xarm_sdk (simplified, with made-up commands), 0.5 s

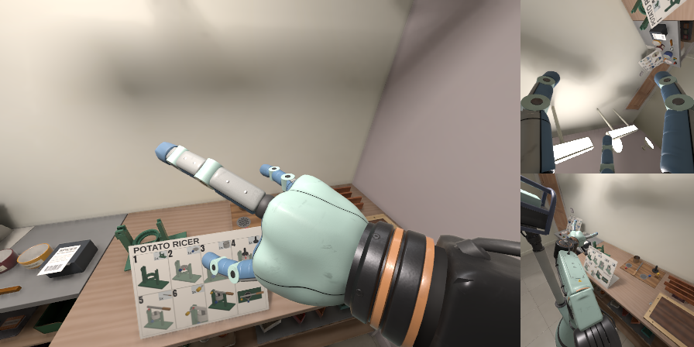R 226 211 595, 77 61 -18, -62 78 -1, 142, tips 0 -82 147, 71 41 147, -71 41 147. Base. Camera 57 195 731, 84 -14 -53, -17 -99 0
arm.set_servo_cartesian([226.3, 210.5, 594.9, -175.3, 79.8, -136.8])
arm.set_gripper_position(850)
arm.move_thumb(0.0, -81.8, 146.7)
arm.move_index(70.7, 40.8, 146.7)
arm.move_middle(-70.7, 40.8, 146.7)
base.move(0.0, 0.0, 0.0)

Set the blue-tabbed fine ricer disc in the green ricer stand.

arm.set_servo_cartesian([226.2, 210.2, 595.3, -175.3, 79.8, -136.7])
base.move(30.5, -57.6, 1.0)
